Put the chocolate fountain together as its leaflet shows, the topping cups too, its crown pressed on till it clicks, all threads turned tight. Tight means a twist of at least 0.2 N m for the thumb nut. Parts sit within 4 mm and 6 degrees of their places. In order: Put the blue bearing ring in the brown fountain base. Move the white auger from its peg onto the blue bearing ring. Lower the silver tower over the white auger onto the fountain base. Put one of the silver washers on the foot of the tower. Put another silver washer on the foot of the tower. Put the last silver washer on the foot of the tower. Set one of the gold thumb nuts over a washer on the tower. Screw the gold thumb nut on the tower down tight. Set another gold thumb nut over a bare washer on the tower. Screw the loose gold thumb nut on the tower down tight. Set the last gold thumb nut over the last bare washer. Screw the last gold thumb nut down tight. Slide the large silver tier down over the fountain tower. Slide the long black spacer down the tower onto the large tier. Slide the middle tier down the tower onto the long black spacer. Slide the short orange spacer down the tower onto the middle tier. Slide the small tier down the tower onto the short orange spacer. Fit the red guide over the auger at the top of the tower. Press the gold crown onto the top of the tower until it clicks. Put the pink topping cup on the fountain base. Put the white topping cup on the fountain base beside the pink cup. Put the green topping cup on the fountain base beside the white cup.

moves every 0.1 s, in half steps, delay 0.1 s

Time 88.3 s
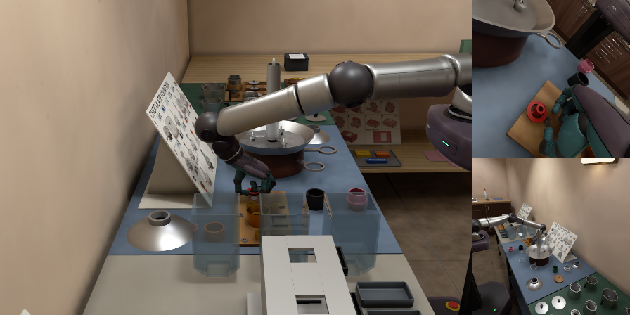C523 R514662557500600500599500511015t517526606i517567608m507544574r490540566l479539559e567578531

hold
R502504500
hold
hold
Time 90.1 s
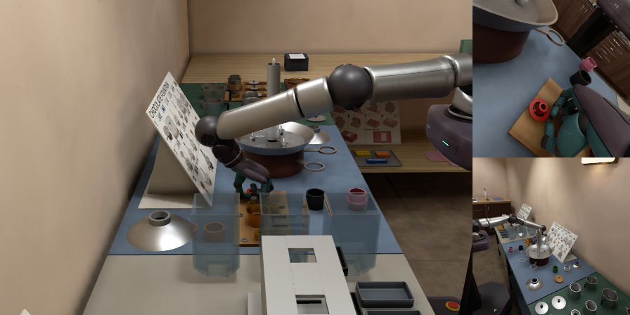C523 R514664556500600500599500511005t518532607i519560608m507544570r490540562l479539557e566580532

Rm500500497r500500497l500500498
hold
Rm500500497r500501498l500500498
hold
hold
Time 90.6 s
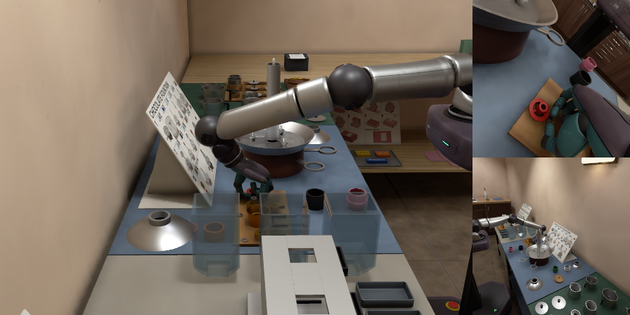C523 R514664556500600500599500511005t518532607i518560608m507544566r490541559l479540554e566580532

R502496500m500501498r500501498l500501499
R502492498
R502488498
R502482498
R502478500t500503498i500495498r500501500
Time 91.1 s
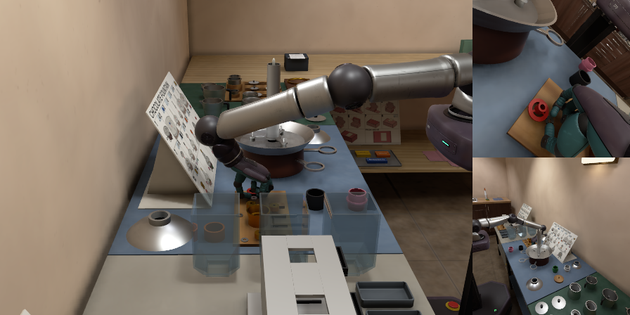C523 R514663556500600500599500511005t518532607i518560608m507545564r490542557l478541553e566579531

R502474500t500502499i500496499m500500502r500500501
R502474500m500499503r500500502l501500501e503492493
R502476500i501496498
R502478500l500499502
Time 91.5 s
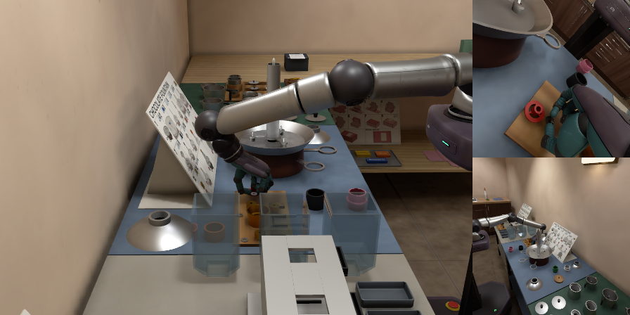C523 R514660556500600500599500511005t518532607i518559609m507544566r490542559l479541553e567577530

R502484502
R502490502
hold
hold
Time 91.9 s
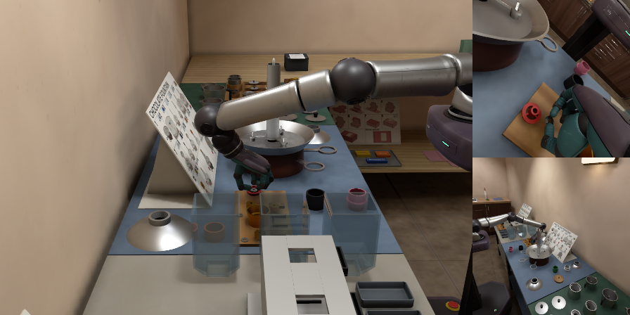C523 R514657556500600500599500511005t518532607i518559609m507544567r490542559l478540555e567576529

R504494503
R504480503
R505460507500496500500
R510436522500486500500
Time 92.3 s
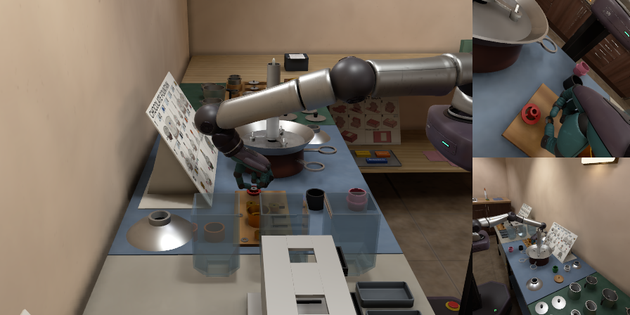C523 R514655556500600500599500511005t518532607i518559609m507544567r490542559l478540555e567574529

R519418540500472500500
R533408565500456500500
R545406584500442500500
R559412599500432498500e546420437
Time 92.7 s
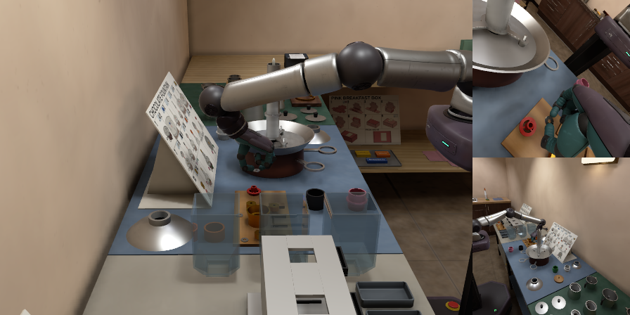C523 R518642564499600499595501530005t518532607i518559609m507544567r490542559l478540555e571563523

R569420607502426498500
R579432611502422498500
R587446612502424498500t500503498i501495497l501501499
R588464608502430498500t500503499i500497499m500500499
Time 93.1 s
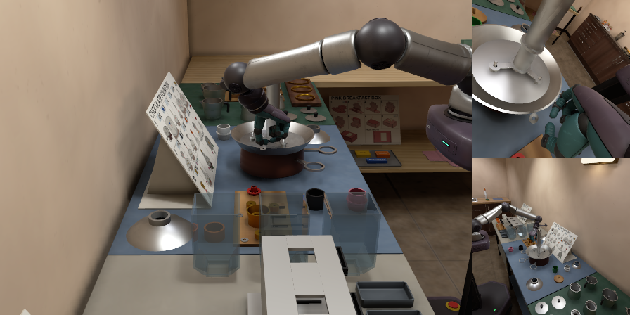C523 R529631581500600499575501566001t518534606i519556607m507544567r490542559l478540555e579550514

R581484599502438498500t500503499r499500499l500501498
R560508581502454500500t500503501i500497502m500500508r500498507l500498506
R539526564502468500500t500503501l500498506
R515538548t499503501i500497501r500499506
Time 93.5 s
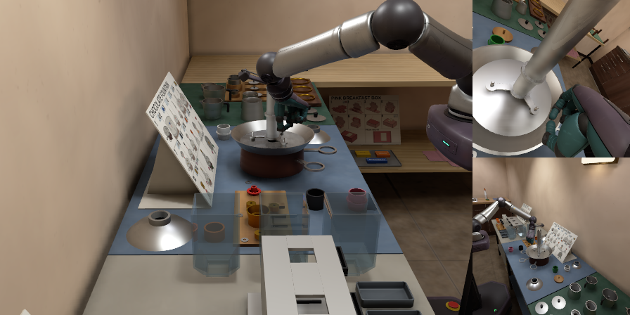C523 R539630595500600499554501584000t518537606i519553608m507543573r490540565l479539558e584542513

R501540537t499504500
R498530524t500504500
Rt500502500
Rt501502499i501496498m500500498r500500499l501500499
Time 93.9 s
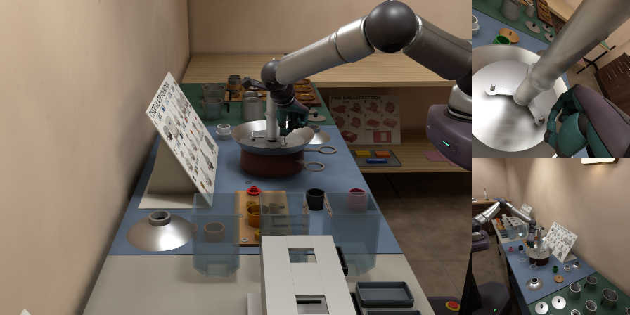C523 R539635599500600500551500586000t517540607i519552608m507544575r490540566l478539560e581544515

Rm500500497r500500497l501500498
Rm500500497l501500497
R502486500m500500497r500500497
R502466500m500500497r500501498l500501498
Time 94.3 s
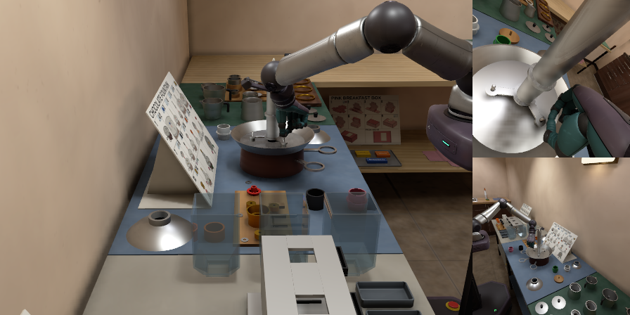C523 R539635600500600500551500586000t518540607i520551608m507544571r490540563l479539557e581545515

R494452491500502500500r500501498
R484448477500506502500m500500498l500501499
R460458454503514505500r500501499
R433470434505522507500i500498498l500500499
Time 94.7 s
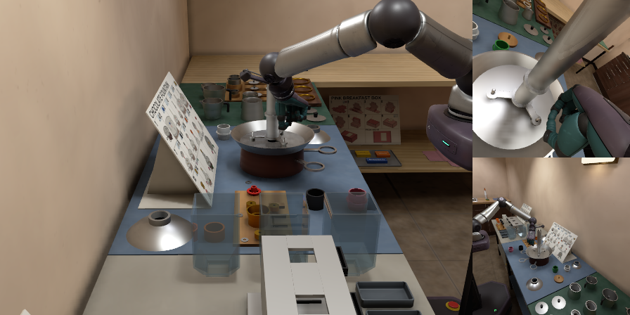C523 R538629597500600500553500585000t518540607i520551608m507544569r490541561l479540556e583542515

R407484421506530509500
R390494416506534509500
R381506419508534510500t500501499
R380516423508532510500i501498499
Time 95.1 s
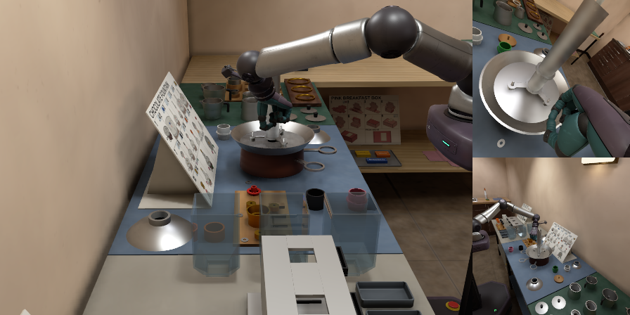C523 R523626585495600505565500576000t518540606i519551608m507544568r490541561l478540555e581547513

R398524434508526510500
R422526449505520507500
R453522467503512505500
R477514483
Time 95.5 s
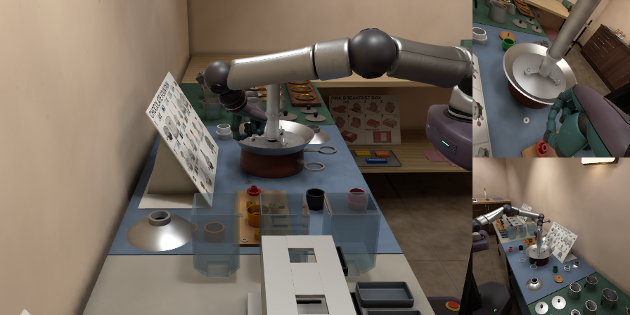C523 R506630574492599511576499565000t517539606i520551608m507544568r490541561l478540555e573560520

R491506494
hold
hold
hold
Rt501502499i499500500
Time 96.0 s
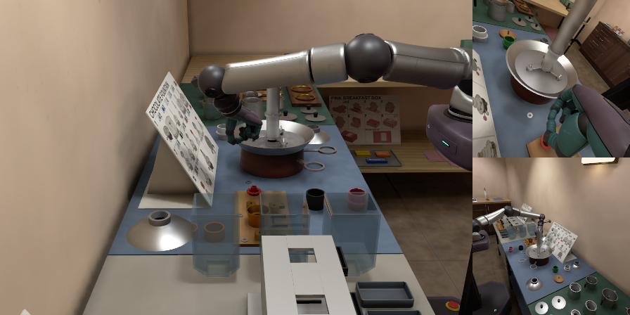C523 R505631573492599511576500564000t517539606i520551608m507544568r490541561l478540555e572562521

Rt514508501i498512507m499499509r500499502
Rt534521497i498543514m498510538r499499523l501498509
Rt542535487i502577499m496554556r496527554l497507535
Rt532545475i506576482m497600531r492580549l487544548
Rt509545468i509548477m500598495r493600515l479580523
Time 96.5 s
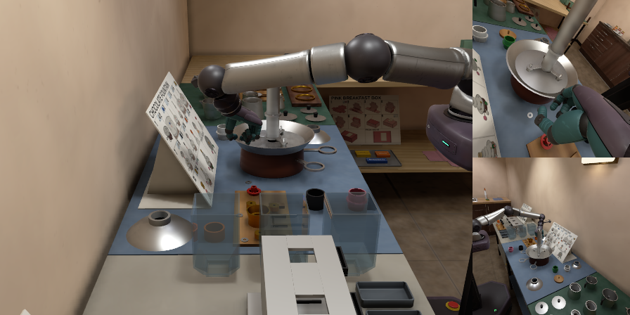C523 R505631573491599511576500565002t550557605i517594622m505554608r490540587l481538567e572562521

Rt496532476i507518485
Rt494516485i503500499m501511492l491535488
Rt495502500i496483515m500487509l498509493
Rt495483512i490453528m499443520r501471515l501490506
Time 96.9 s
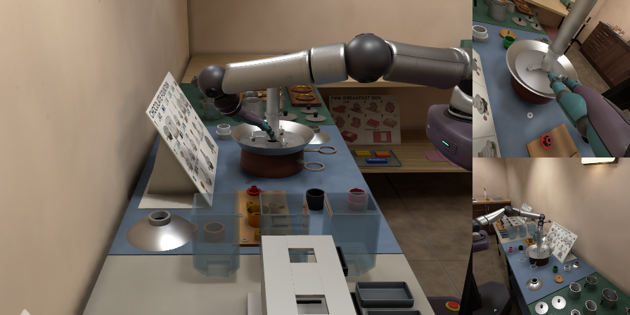C523 R505631573491599511576500565026t560603572i526640601m504647608r482640603l458616593e572562521

Rt487468516i491425524m501408492r505421508l509455512
Rt475456508i496427511m502415459r507405470l517427489
Rt470458496i500456500m502453454r506434451l516438464
Rt477471494m501488473r503478457l515470458
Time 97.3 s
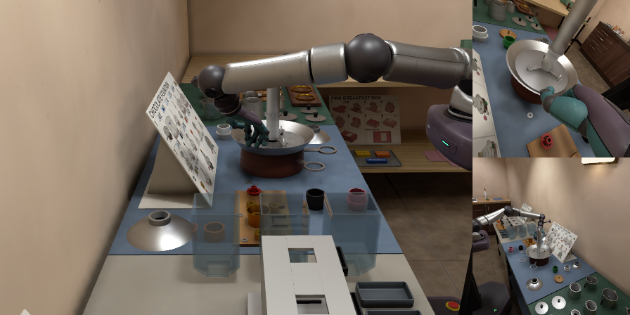C523 R505631573491599511576500565000t545574588i516568629m505556605r487562610l463568603e572562521

Rt489486496i500496499m501498493l506495479
Rt496497498m500500495r500500494l501499492
R502500502t497497498i500495499m500500496r500500498l500500496
R502508502504502499500i500497499
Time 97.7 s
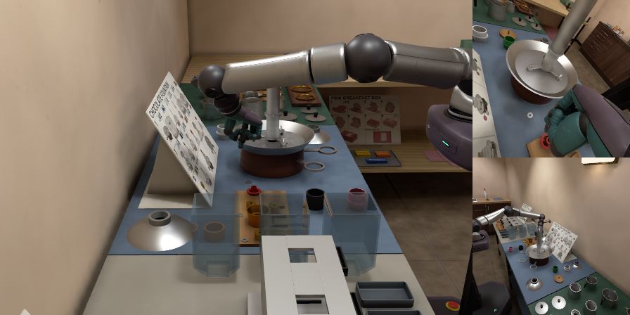C523 R505631573491599511576500565000t524546582i517552626m506544577r490540567l478538563e572562521

R504520503509504498500t498498499i500497499
R505534505517504495500
R506546509522506492500
R508558512526506491500
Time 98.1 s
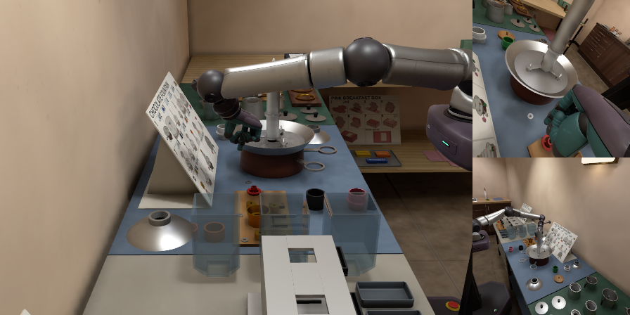C523 R505634574493598516578495563000t521544580i517548625m506544574r490540566l478539559e571567521

R511564516529508489500
R512568521531506487500
R514568523531508487500
R516566525530506489500
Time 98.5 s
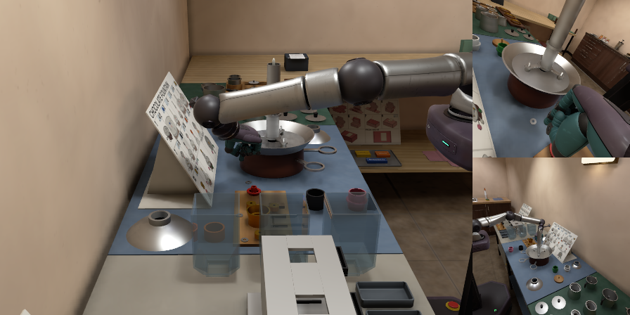C523 R507644577500595532579480558000t521544580i517548625m506544574r490540566l478539559e569580524

R516560525528506491500
R516552523524506492500
R514544521518504493500
R513536519
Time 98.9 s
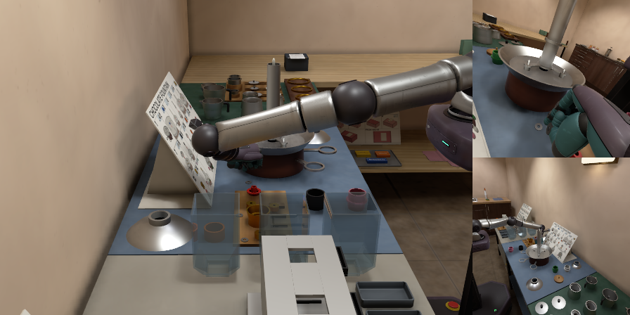C523 R509652581506589545579469552000t521544580i517548625m506544574r490540566l478539559e568589528

R509526516
hold
hold
hold
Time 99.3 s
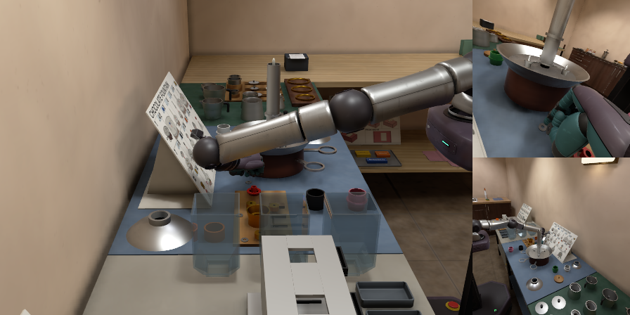C523 R510657583508587548579465550000t521544580i517548625m506544574r490540566l478539559e568594531

hold
R507506505
R511512508
R510518510
R509518508
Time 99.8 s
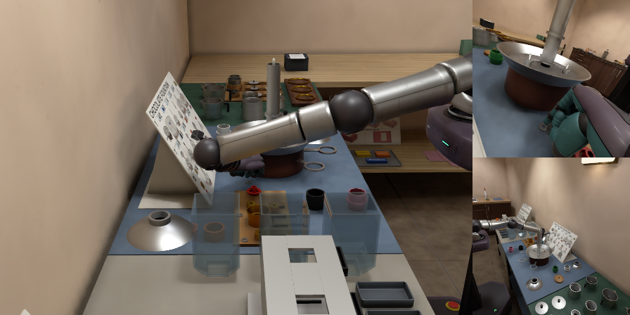C523 R510658584508587548579465550000t521544580i517548625m506544574r490540566l478539559e568594531

R505516505
R504514503
R502510502
hold
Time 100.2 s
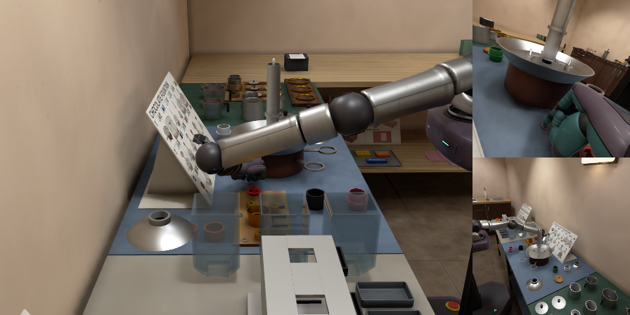C523 R511661585508587548579465550000t521544580i517548625m506544574r490540566l478539559e568596531

R500502500496500501500
R498502498494500501500i500499500
R495500495487498502500
R489500492483496503500
